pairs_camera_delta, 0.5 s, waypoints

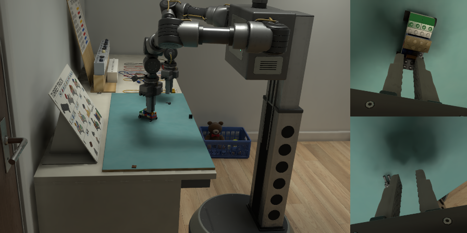R -33 -134 1987, -5 93 36, 42 -31 85, 21. L -111 -34 1727, -4 93 36, 60 -27 76, 15. Base. Camera 668, 4 -93 -36

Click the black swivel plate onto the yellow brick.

R: position x=+0 y=+0 z=+0 | L: position x=+1 y=+2 z=+0 rotation rx=+0.3 ry=+0.1 rz=+0.0 grip=-15 | base forward=+0 left=+0 turn_left=+0.0
